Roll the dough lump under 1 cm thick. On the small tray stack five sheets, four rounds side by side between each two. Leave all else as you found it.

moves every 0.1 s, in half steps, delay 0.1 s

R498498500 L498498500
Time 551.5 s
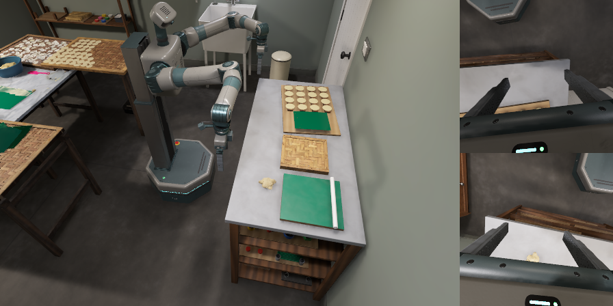C546 R491734463500600500513500599128e499671547 L550741683500600500513500599128e503684753

B502498498
B507494492
B513488483
B520482474
B527476467
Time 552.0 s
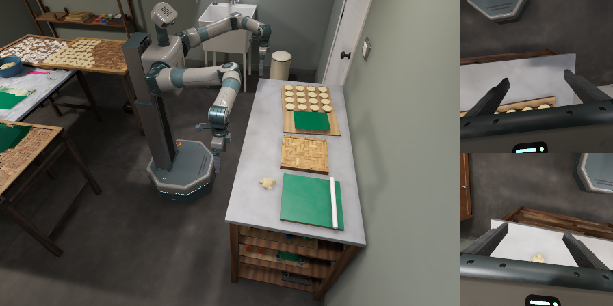C546 R488733457500600500516501599128e499671542 L554741674500600499516501599128e508684747

B532471459
L498498498 B537466453
B541462447
B544458442
B547455438
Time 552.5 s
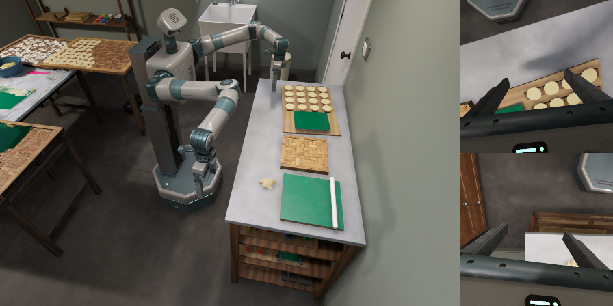C546 R470733417500600500535500594128e496671497 L577741618500600500535500594128e547684696

B549452435
B550451433
R496500499 B551451432
B551451433
B549452435
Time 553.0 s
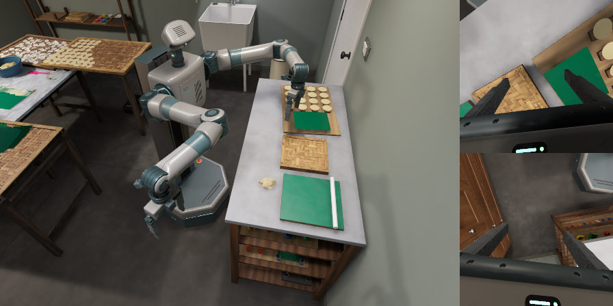C546 R434734373500600500557500582128e479671444 L587741541500600500557500582128e578684625

B547455438
B544458441
B541461445
B537465451
B532470458
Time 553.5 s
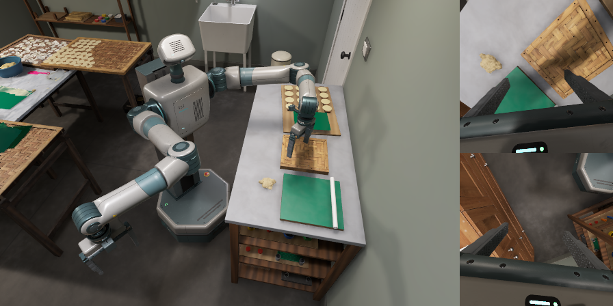C546 R395734343500600500573500568128e455670403 L581741474500600501573500568128e590684559

B527476466
B521482474
B514488482
B507493490
hold
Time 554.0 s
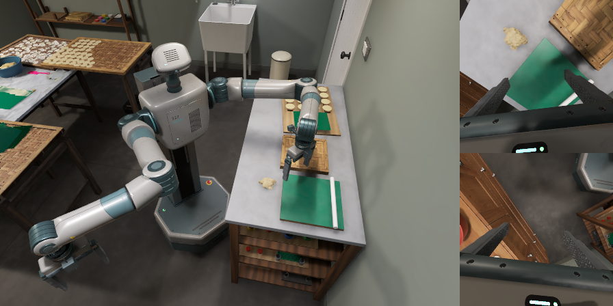C546 R378734333500600501579500561128e443670389 L574741448500600501579500561128e591684533

hold
hold
hold
hold
hold
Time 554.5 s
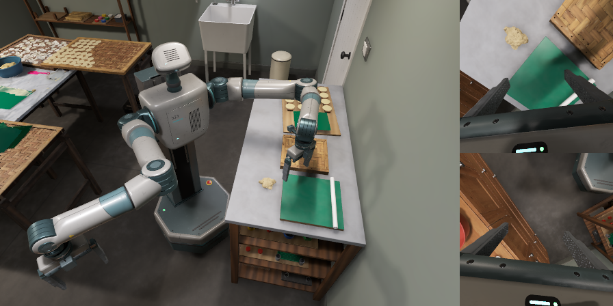C546 R378734334500600500579500561128e442671388 L574741448500600500579500561128e590684531

hold
hold
hold
hold
hold
L491504505500508500500
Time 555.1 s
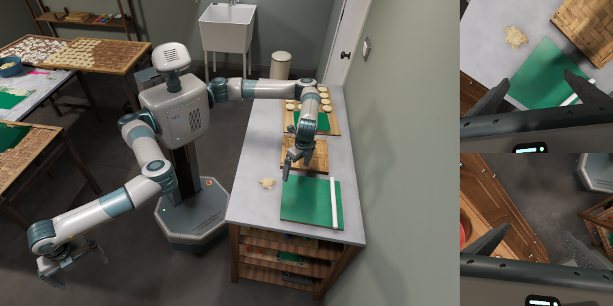C546 R378734334500600500579500561128e443671388 L574741448500600500579500561128e590684531

L480510511500516500496
L463522519500532500500
L448534525500546500500
L435542531500558500500
L431546535500562500495
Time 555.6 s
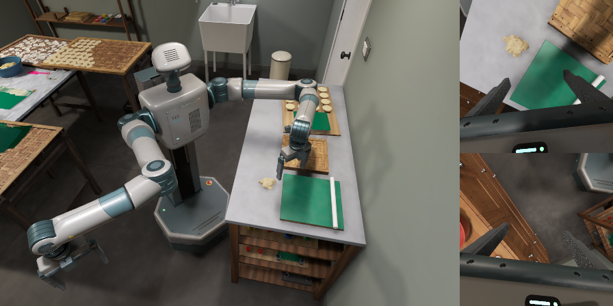C546 R378734334500600500579500561128e443671388 L568745451500600500589500545124e591686532

L429546534500564500500
L429546534500564502497
L429546532500564502500e500522498
L433544533500560502500
L444534526500548500500
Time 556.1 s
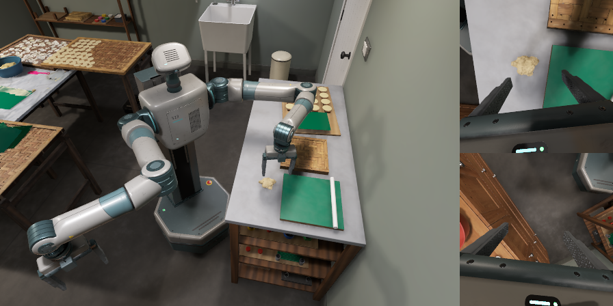C546 R378734334500600500579500561128e443671388 L554755458500600500600500500116e591692534

L459524520500536500500
L476512513
L489506507
hold
hold
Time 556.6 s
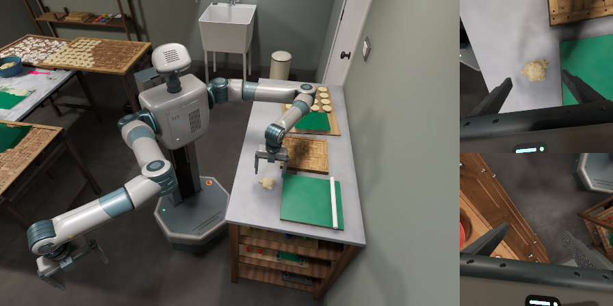C546 R378734334500600500579500561128e442671388 L547759461500600500598500480116e591694533

hold
hold
hold
L497498504
L497496504
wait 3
L498508502500500500494
L495520503500500500489
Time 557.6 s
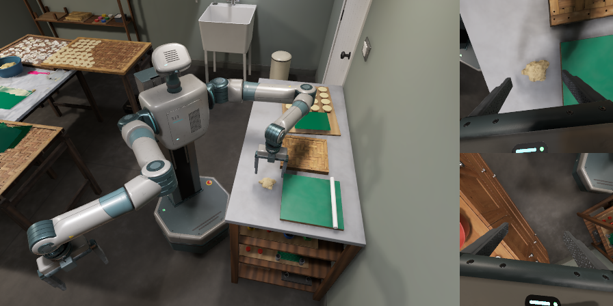C546 R378734334500600500579500561128e442671388 L547759461500600500598500480116e591694533

L492538503
L492552503
L494560501
L496562501
L500552502
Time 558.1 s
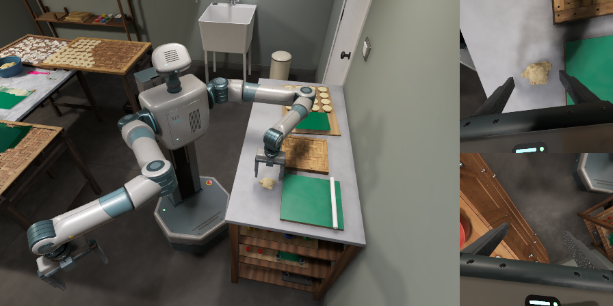C546 R378734334500600500579500561128e442671388 L546768461500600500598500480105e591700533

L499540504
L500522502
hold
hold
hold
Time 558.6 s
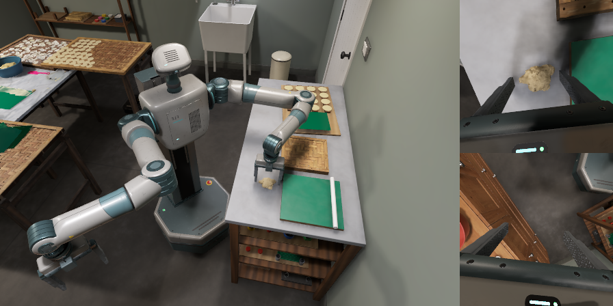C546 R378734334500600500579500561128e442671388 L546775461500600500598500480105e591703533

L498500502
L498504502
L498508502
L500510502
L500512502
L500514502
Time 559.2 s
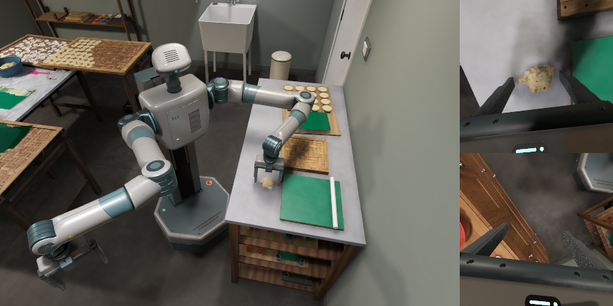C546 R378734334500600500579500561128e442671388 L546777461500600500598500480105e591704533

L500514502
L500514502
L500498502
hold
hold
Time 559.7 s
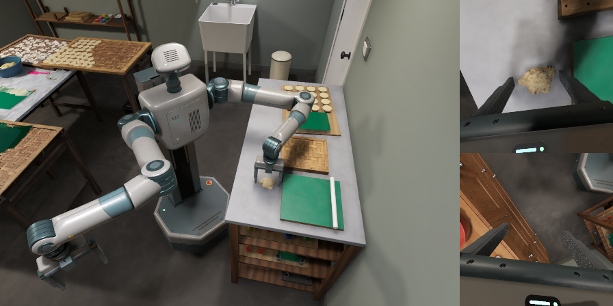C546 R378734334500600500579500561128e442671388 L546778461500600500598500480105e591705533

hold
hold
L498498502
L498498502500500500474
L498496500
L498494500500502500468
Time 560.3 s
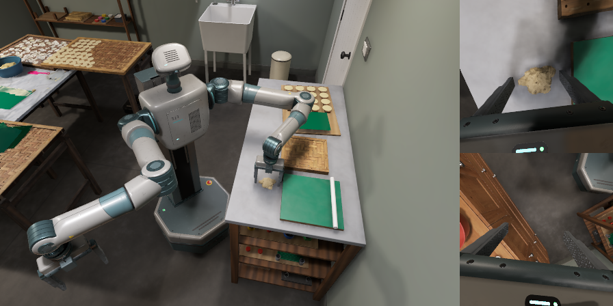C546 R378734334500600500579500561128e442671388 L546778461500600500598500480082e591705533

hold
hold
hold
L500498502500500500490
L500498502500500500490
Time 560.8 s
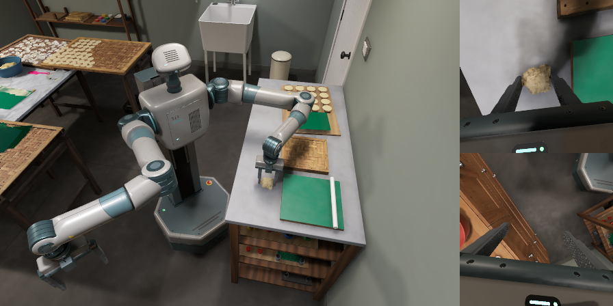C546 R378734334500600500579500561128e442671388 L546777461500600500598500480065e591705533

L500498502500500500490
L500498502500500500490
hold
L500498502498500500503
hold
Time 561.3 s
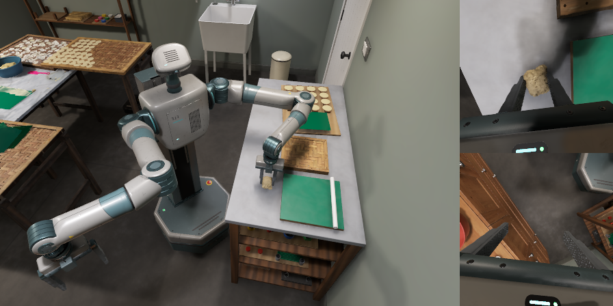C546 R378734334500600500579500561128e442671388 L546777461500600500598500480047e591705533

hold
L498498502500500500497
hold
hold
hold
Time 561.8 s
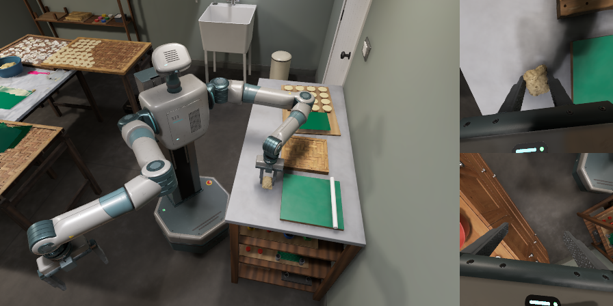C546 R378734334500600500579500561128e442671388 L546777461500600500598500480048e591705533

hold
L500484502
L500468502
L500444500500500500503
L504430499
L522432485
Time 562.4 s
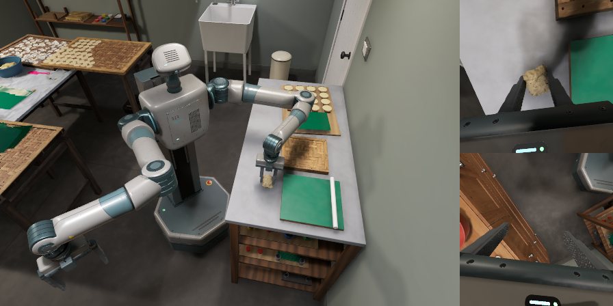C546 R378734334500600500579500561128e442671388 L546774461500600500598500480051e591703533

L545448470
L567468455
L580486447
L587494443e497494477
L589498442e496494473
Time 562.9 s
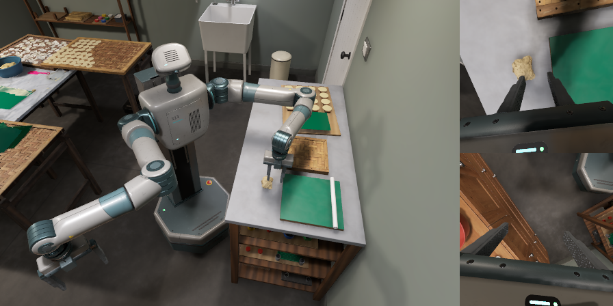C546 R378734334500600500579500561128e442671388 L557764453499600500598501480051e591698531

L589498442
L589498442
L589498442
L589500442
L585504443
